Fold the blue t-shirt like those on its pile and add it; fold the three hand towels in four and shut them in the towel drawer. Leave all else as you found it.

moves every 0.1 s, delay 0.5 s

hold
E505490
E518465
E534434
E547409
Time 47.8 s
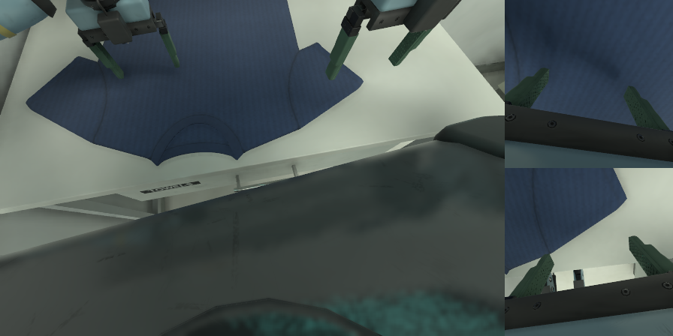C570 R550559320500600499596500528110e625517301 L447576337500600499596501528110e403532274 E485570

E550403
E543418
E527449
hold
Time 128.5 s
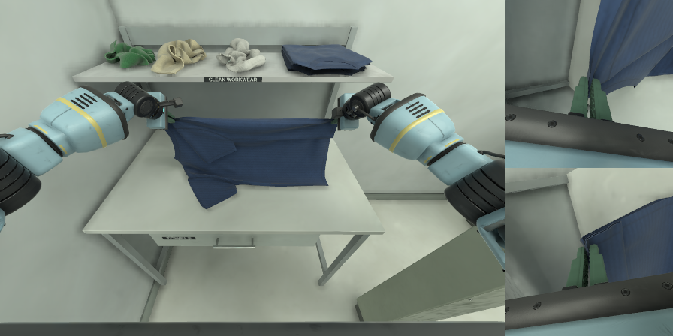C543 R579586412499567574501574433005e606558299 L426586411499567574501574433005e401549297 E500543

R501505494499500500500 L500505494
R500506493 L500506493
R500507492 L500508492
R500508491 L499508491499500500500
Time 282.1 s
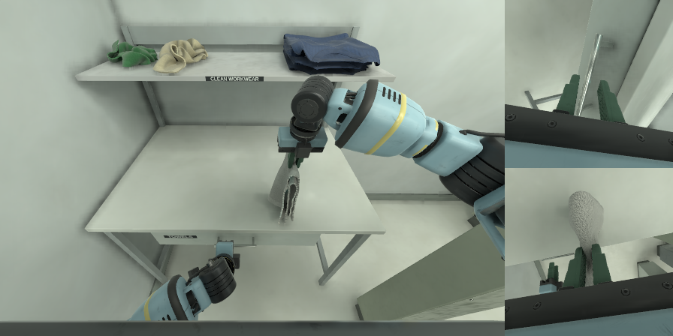C543 R532590351500599517600500501011e599549303 L484665320500577564500436577028e419624243 E500543

hold
hold
L500501501
L500503502
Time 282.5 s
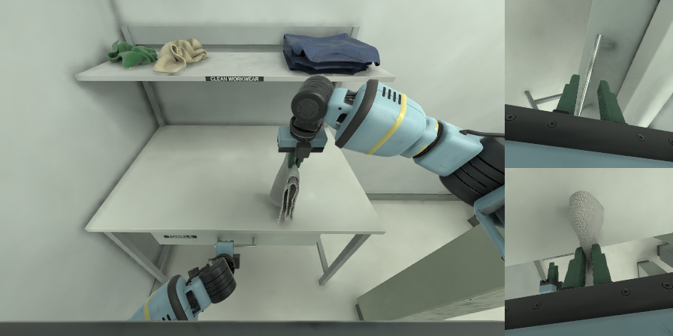C543 R532590351500599517600500501011e599549303 L484665320500577564500436577028e419623243 E500543

L500504504
L500504504
L500504504
L500504504
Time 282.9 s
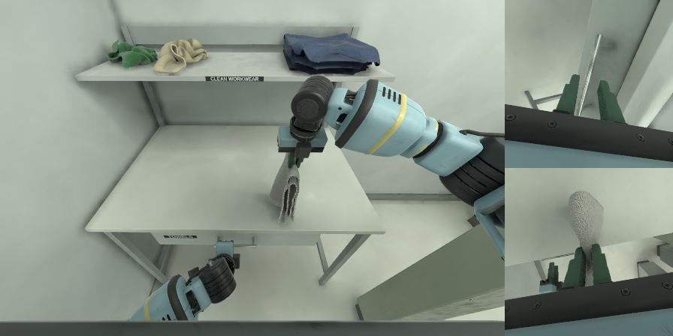C543 R532590351500599517600500501011e599549303 L484665320500577564500436577028e419623243 E500543

L500504504
L500504503
L500504503
L500504504
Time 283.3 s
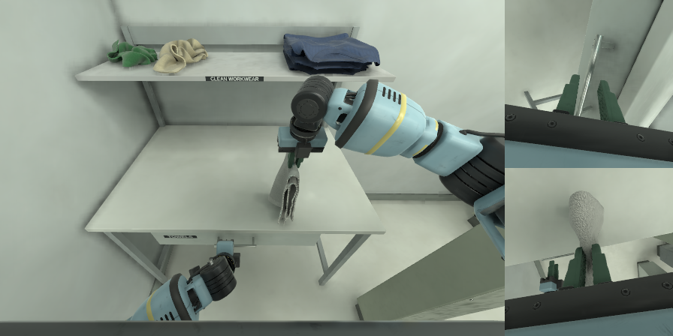C543 R532590351500599517600500501011e599549303 L484666322500577564500436577028e420624244 E500543

L500504504
L500504504
L500504504
L500504504e500499504
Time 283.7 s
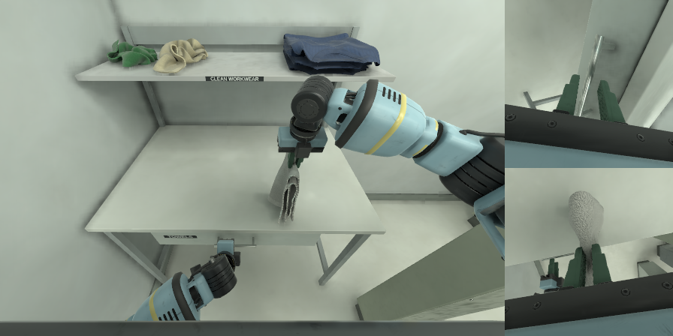C543 R532590351500599517600500501011e599549303 L484668323500577564500436577028e421624244 E500543

L500504503e500499504
L500504503e501499503
L500504503
L500504504500499499500
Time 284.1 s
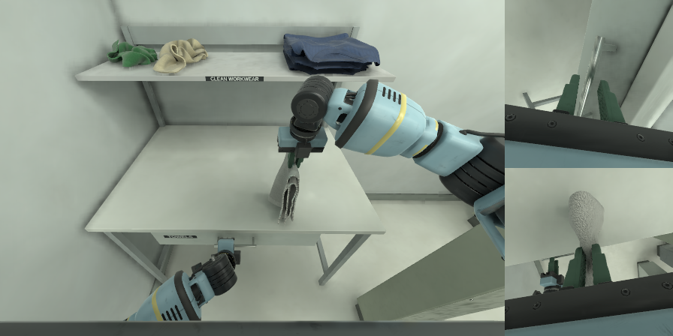C543 R532590351500599517600500501011e599549303 L484670325500577564500436577028e421624245 E500543

L500505504
L500504504500500500500
L500504504
L500504504
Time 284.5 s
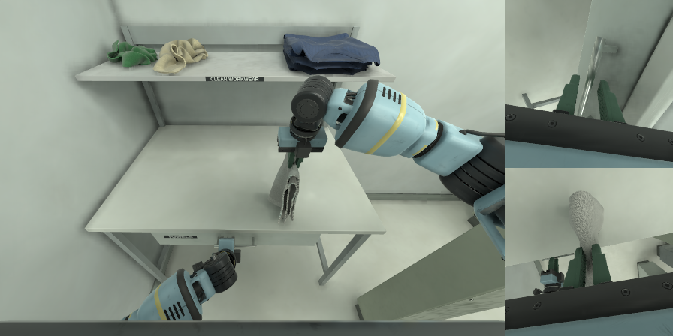C543 R532590351500598517600500501011e599549303 L484672327500577564500436577028e422623247 E500543

L500503503
hold
hold
hold
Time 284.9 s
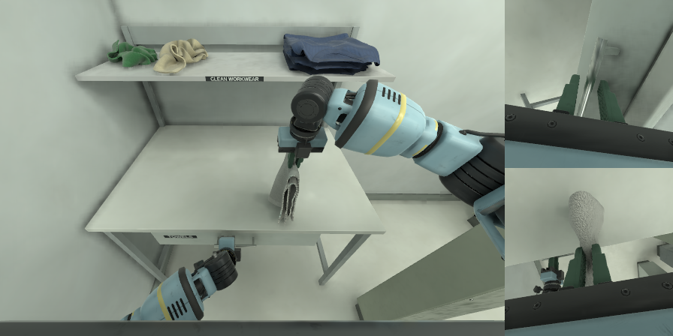C543 R532590351500599517600500501011e599549303 L484674329500577564499436577028e423623247 E500543

L500500500500500500472
hold
hold
hold
hold
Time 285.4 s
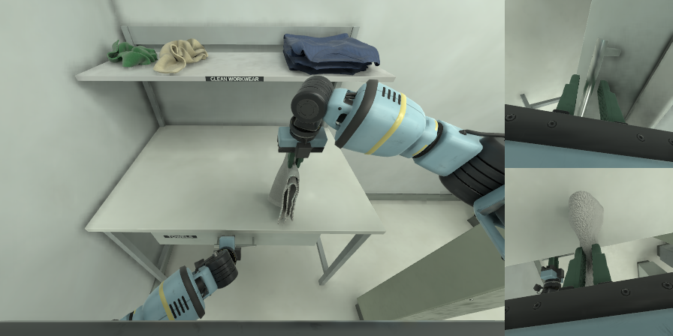C543 R532590351500599517600500501011e599549303 L484675329500577564499436577028e423623248 E500543

hold
hold
hold
L500500499
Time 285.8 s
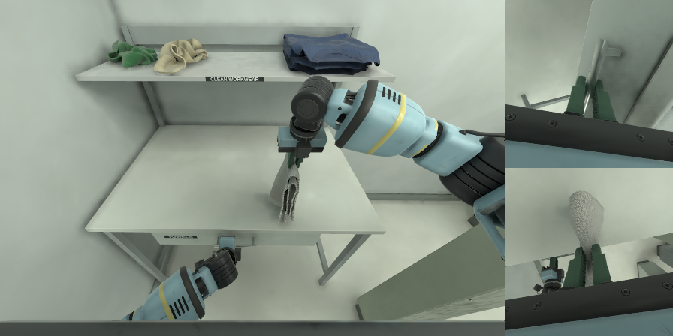C543 R532590351500599517600500501011e599549303 L484675329500577564500436577012e423623248 E500543

L500500496e502503492
L500500493e503505487
L500500489e503504486
L500500483
L500500479
L500500477
L500500476
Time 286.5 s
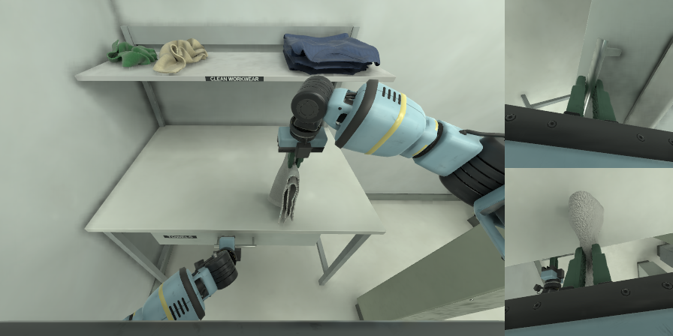C543 R532591351500599517600500501011e599549303 L484675329500577564500436577012e423624246 E500543

L500500474
L500500473
L500501471498499499500e494501485
L500501470496499499500
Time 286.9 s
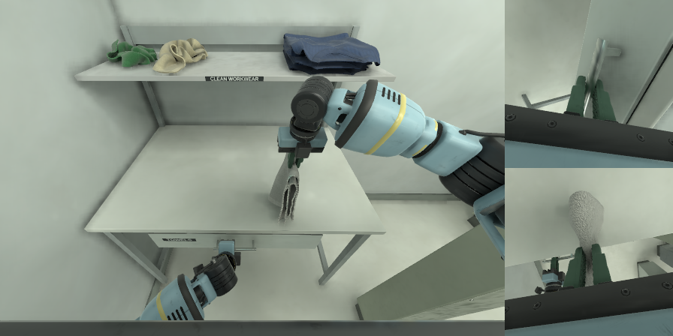C543 R532591351500599517600500501011e599549303 L484675324500576565500435576012e424625241 E500543

L500501468494499499500
L500502467492499499500
L500502467492499500500
L500502467492499500500e496500487
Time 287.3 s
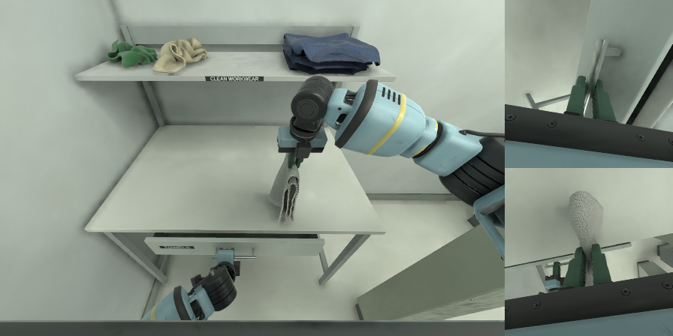C543 R532591351500599517600500501011e599549303 L484675316500576565500435576012e422625235 E500543

L500502466492499499500e495500488
L500502466492499499500e496500486
L500503466492499499500e497500485
L501503466492499499500e498499486
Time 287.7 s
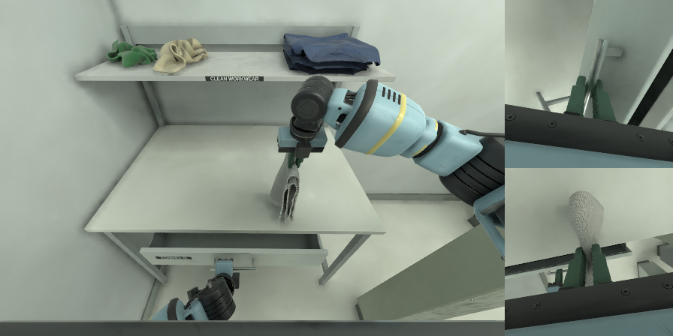C543 R532591351500599517600500501011e599549303 L484675306500581559500441581012e420626230 E500543

L501503467492499499500
L501503467492499499500
L501503469492499499500
L501503470492499499500
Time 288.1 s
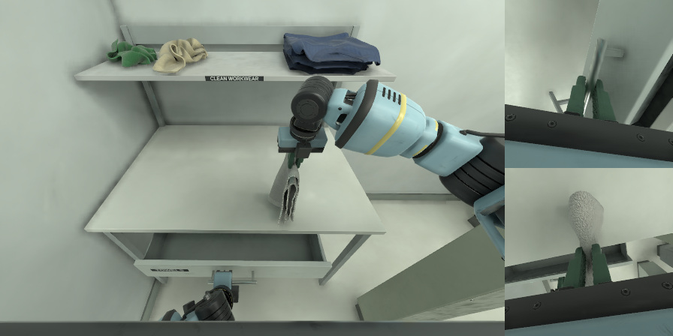C543 R532590351500599517600500501011e599549302 L483675295500586551500449586012e419625226 E500543

L501503471492499499500e498499490
L501503472493499499500
L501503474493499499500
L501503476493499499500
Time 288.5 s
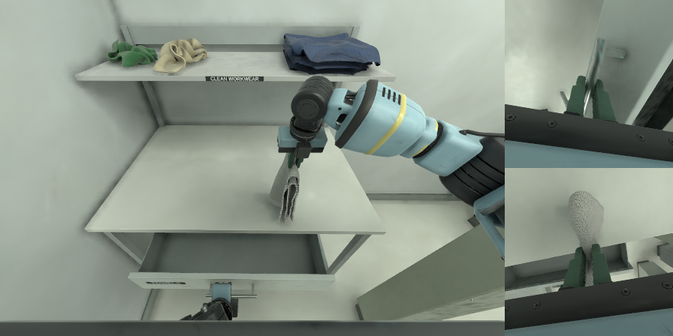C543 R532591351500599517600500501011e599549303 L484675286499590544500456590012e418625221 E500543

L501503478494499499500e497499495
L501503480495499499500e495498500
L501503482495499499500e495498502
L501503484e496499502
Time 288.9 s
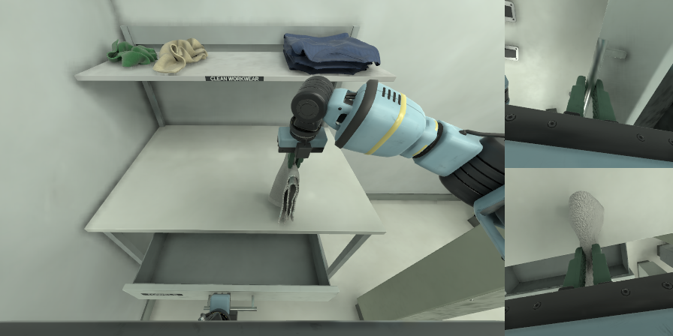C543 R532591351500599517600500501011e599549303 L484675278499592538500462592012e417625218 E500543

hold
hold
hold
hold
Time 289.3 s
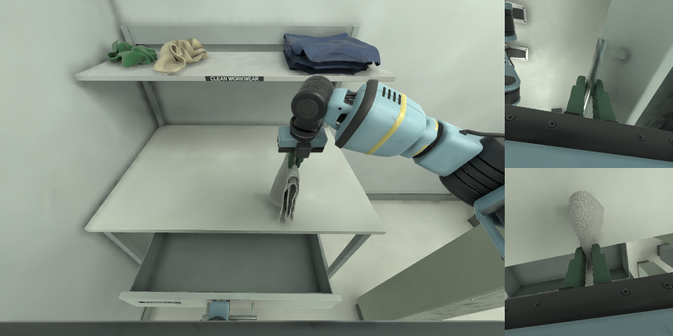C543 R532590351500599517600500501011e599549303 L484675274499594534499466594012e416624219 E500543

hold
hold
hold
hold
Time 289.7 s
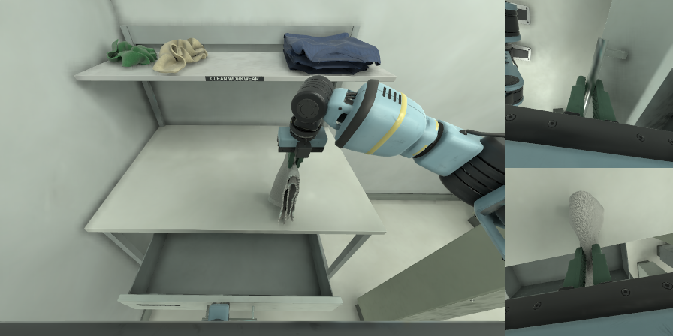C543 R532590351500599517600500501011e599549303 L483675273499594534499466594012e415624219 E500543

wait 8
L502503492497499499516
hold
hold
L500501499499500500500
hold
hold
hold
hold
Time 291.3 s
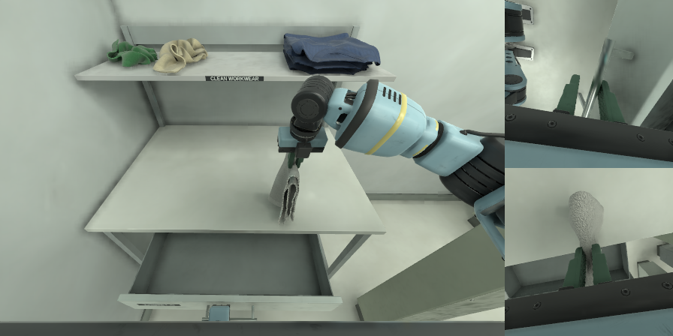C543 R532590351500598517600500501011e599549303 L484675271500595532499468595028e415624219 E500543

hold
hold
R497500497
R494500495
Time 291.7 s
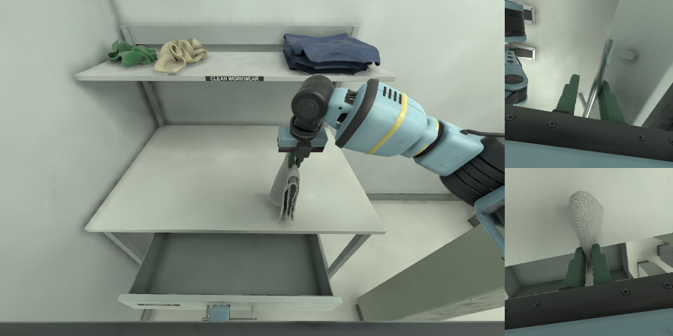C543 R532590351500598517600500501011e599549303 L484676271500595531499469595029e415624219 E500543

R491500492
R489500490
R487500488
R485500487
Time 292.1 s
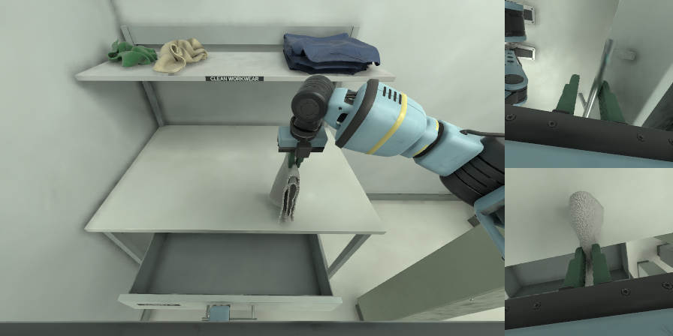C543 R532590351500598517600500501011e599549303 L484676271500595531499469595029e415624219 E500543

R483501486
R482501484
R480501483
R479501482
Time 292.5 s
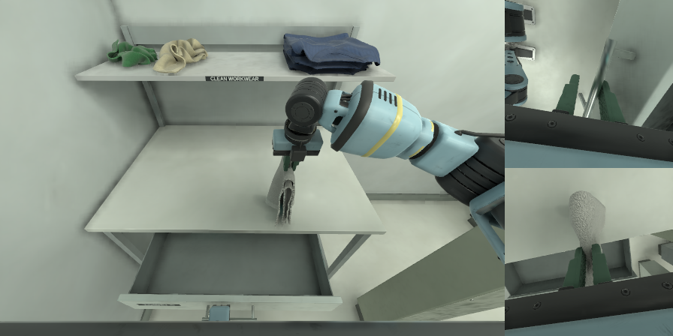C543 R528590347500598517600500501011e598549303 L484676271500595531499469595029e415624219 E500543

R477501482
R476501482e484498504
R476502482
R476501482
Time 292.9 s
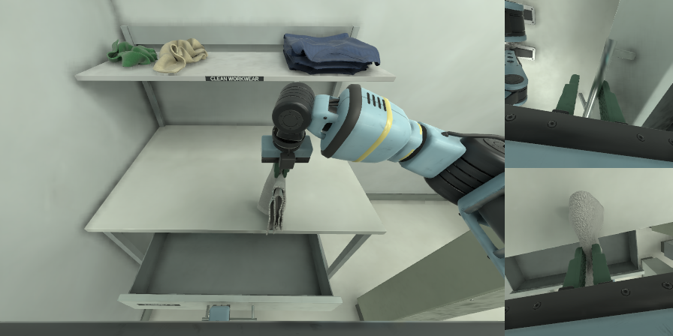C543 R521590340500598517600500501011e594550305 L484676271500595531499469595029e415624219 E500543

R475503482
R475503484
R476504485
R477506486
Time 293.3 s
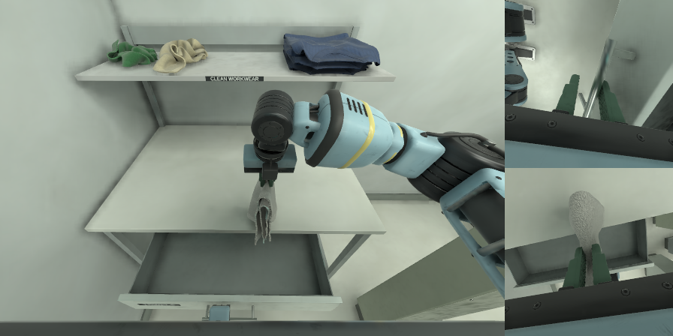C543 R511591332500598517600500501011e587550307 L484676271500595531499469595028e415624219 E500543

R477510487
R477514487500500501500
R479518488
R480520489e482508499
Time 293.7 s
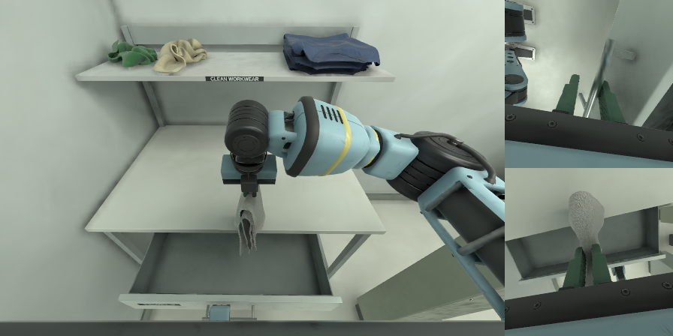C543 R499593324500599517600499501011e576551309 L484676271500595531499469595029e415624219 E500543

R481521490e482507499
R483522491
R484522492
R485520493
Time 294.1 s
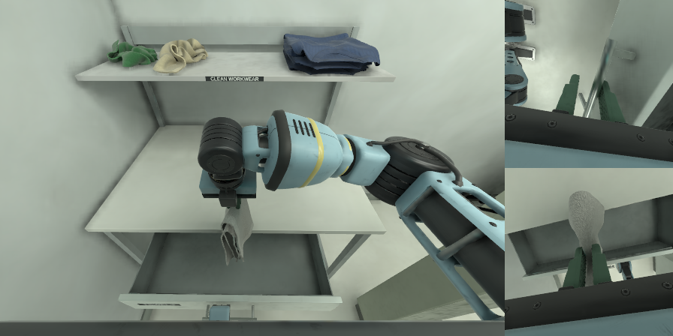C543 R489599318500599517600500501011e567555309 L484676271500595531499469595029e415624219 E500543

R487519494
R489518496
R491515496
R492513497
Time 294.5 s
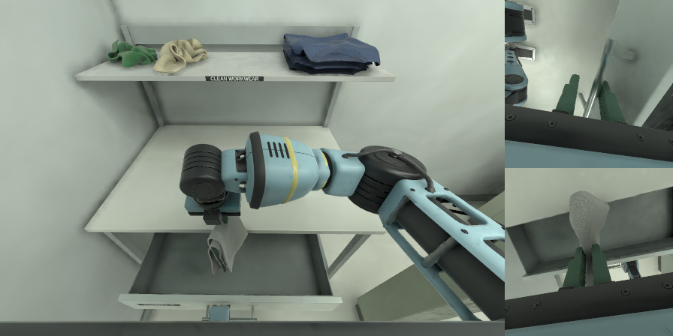C543 R481608314500599517600500501011e559559308 L484676271500595531499469595029e415624219 E500543

R493510497
R495508498
hold
hold
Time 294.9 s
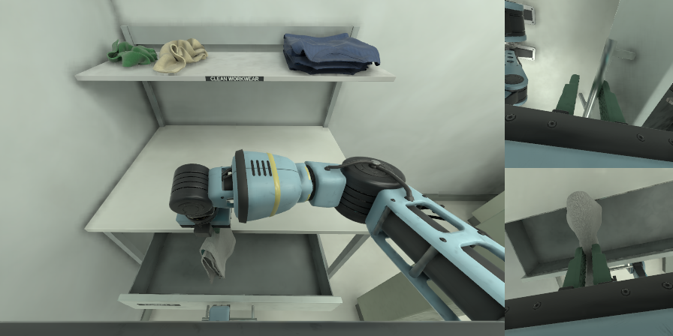C543 R476615311500599517600500501011e555562306 L484676271500595531499469595029e415624219 E500543

hold
hold
hold
hold
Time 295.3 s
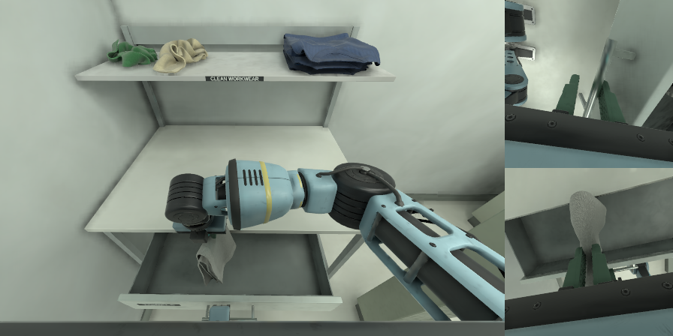C543 R474619311500599517600500501011e552565305 L484676271500595531499469595029e415624219 E500543

hold
hold
hold
hold
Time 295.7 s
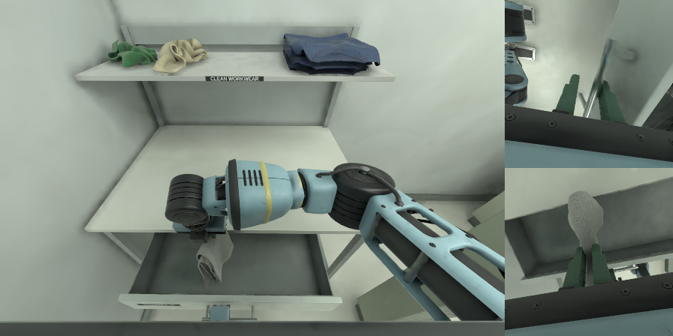C543 R474619311499599517600500501011e552565305 L484676271500595531499469595029e415624219 E500543

hold
hold
hold
hold
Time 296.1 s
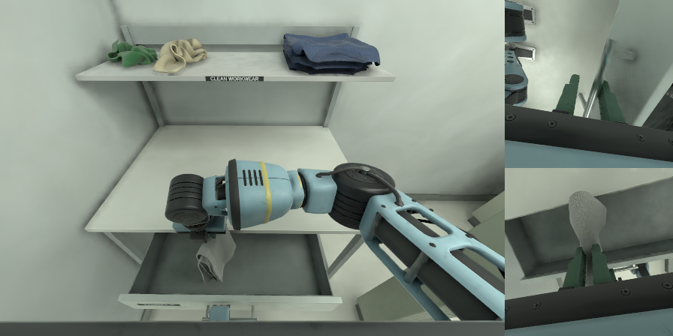C543 R474619311499598517600500501011e552565305 L484676271500595531499469595029e415624219 E500543

hold
hold
hold
hold
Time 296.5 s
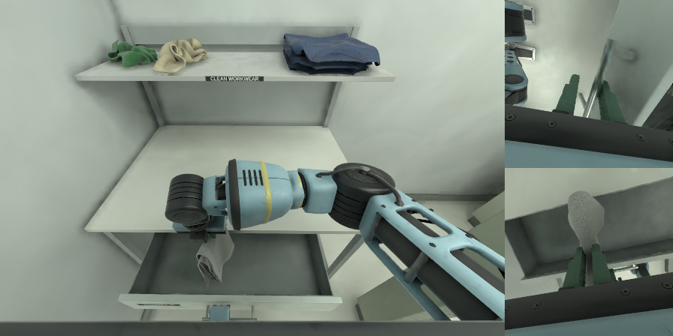C543 R474619311499598517600500501011e552565305 L484676271500595531499469595029e415624219 E500543

hold
hold
hold
R500502500
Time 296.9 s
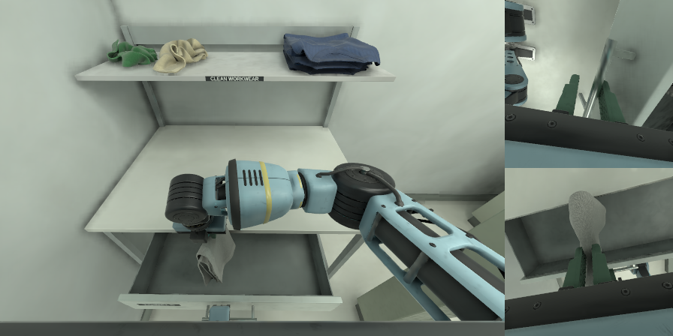C543 R474619311500598517600500501011e552565305 L484676271500595531499469595029e415624219 E500543

R501504500
R501505500
R501506500
R501507499
R502507499
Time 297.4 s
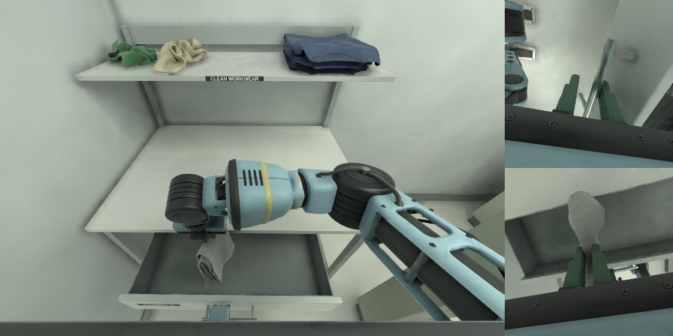C543 R474619311499598517600500501011e552565305 L484676271500595531499469595029e415624219 E500543

R503508500
R503509500500500499500
R503510500
R504511500
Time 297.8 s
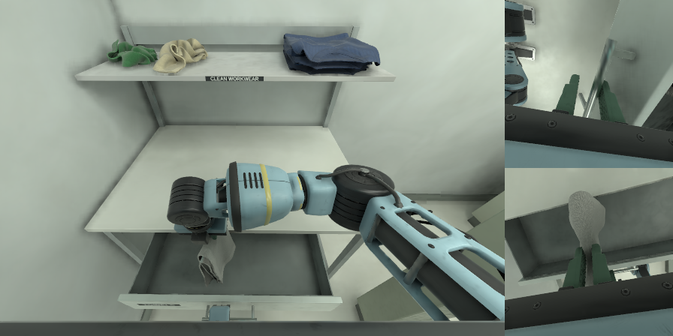C543 R474622311499598517600500501011e553567305 L484676271500595531499469595029e415624219 E500543

R505511500e505502500
R505510499
R506510500
R506511500
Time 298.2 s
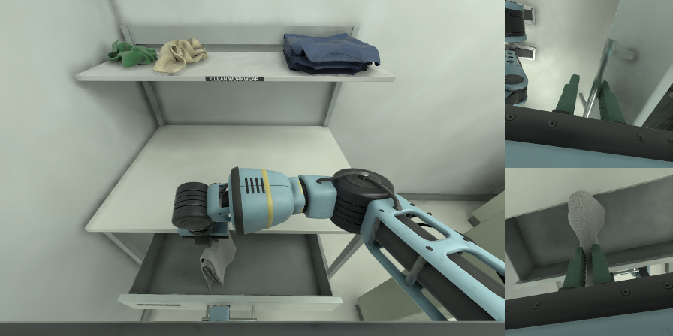C543 R475626310500599517600500501011e553569304 L484676271500595531499469595029e415624219 E500543

R507510500500500501500
R509510499501500502500
R511510499500500503500
R512509500500500504500
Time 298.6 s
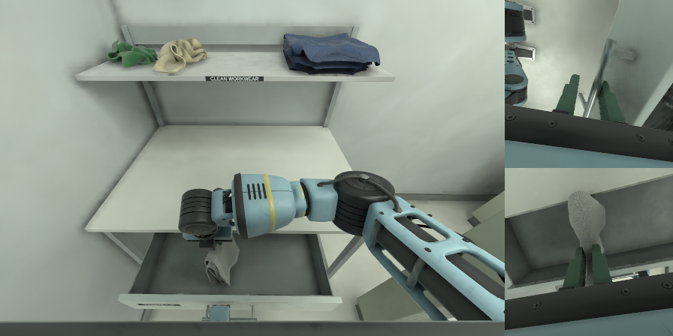C543 R477631311500598517600500501011e556570304 L484676271500595531499469595029e415624219 E500543

R513508500500500504500
R514509500500500503500
R516509500500500503500
R517509499500500504500
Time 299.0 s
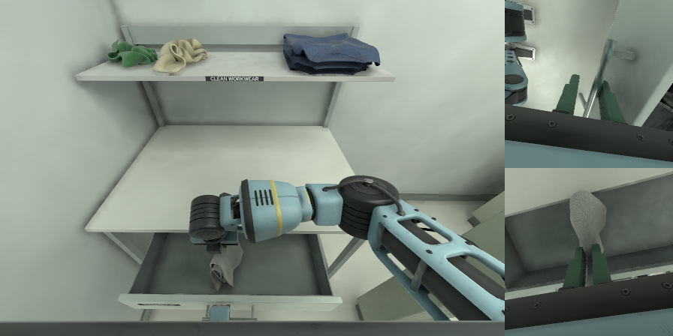C543 R481635310498598518600502501011e561573304 L484676271500595531499469595029e415624219 E500543

R518509499500500504500e524502497
R517510500500500504500
R516510500500500503500
R516511499500500502500
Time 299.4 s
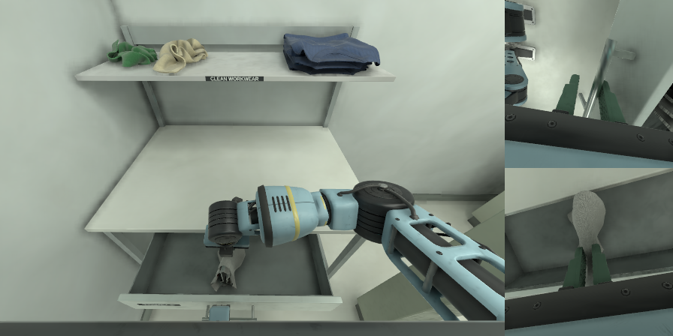C543 R487639311493598518600507501011e570576303 L484676271500595531499469595029e415624219 E500543

R516511500500500502500
R516512500500500502500
R516512499500500502500
R516512499500500502500
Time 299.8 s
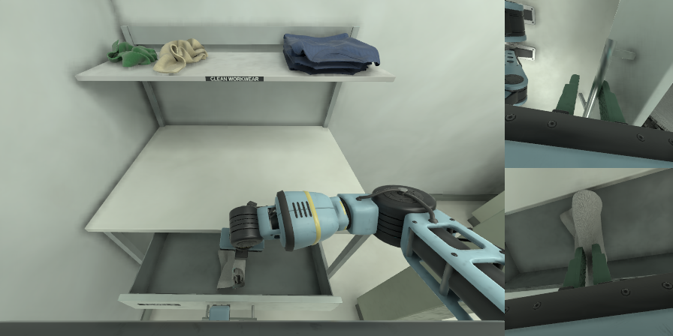C543 R495644311487598518599513501011e580578301 L484676271500595531499469595029e415624219 E500543

R516512500500500502500
R516512500500500502500
R516512500500500502500e516501494
R515511500500500502500e515500494
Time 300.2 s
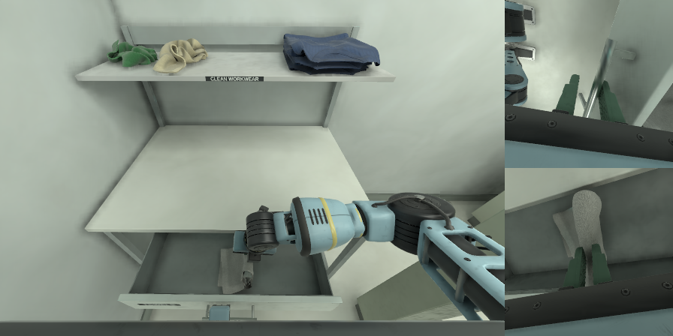C543 R502649311484597518599516501011e588580299 L484676271500595531499469595029e415624219 E500543

R515511500500500502500e514502492 L500500500
R515512500500500502500e514503491
R515512499e513503492
R515511499500500502500e513502492
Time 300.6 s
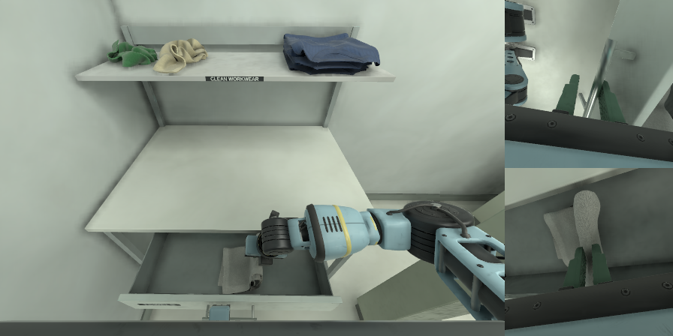C543 R509655311481597517598519501011e596582295 L484676271500595531499469595029e415624219 E500543

R514510500
R514510500
R514511499500501501500
R514510500
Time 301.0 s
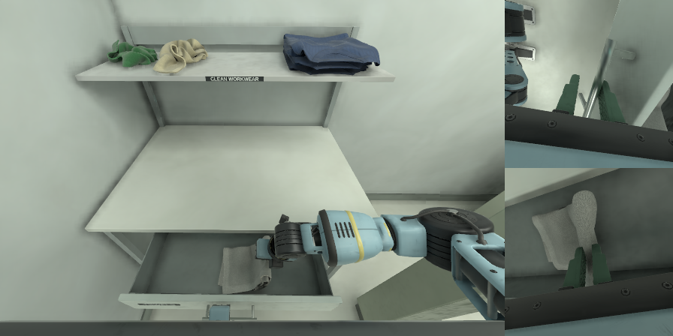C543 R515660311478596517598522501011e602583292 L484676271500595531499469595029e415624219 E500543

R514509500
R512509500
R512509500
R512508500
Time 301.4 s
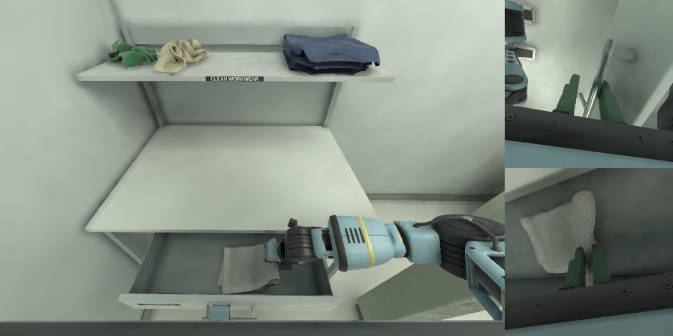C543 R521664311477596517597523501011e606583289 L484676271500595531499469595028e415624219 E500543

R511508500
R510508500
R509507499500499501500
R509506499
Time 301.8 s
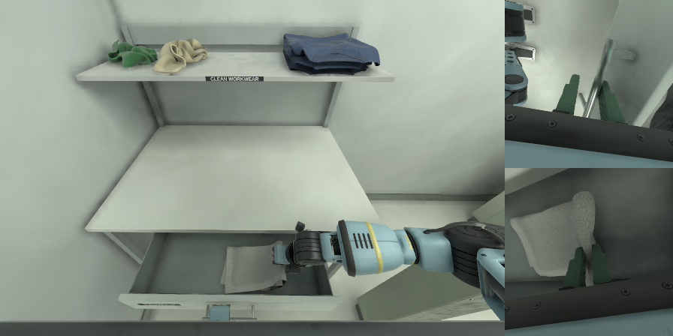C543 R528669311476595518597524500011e611584286 L484676271500595531499469595028e415624219 E500543

R509506500
R508506500e503498499
R507505500
R506503500
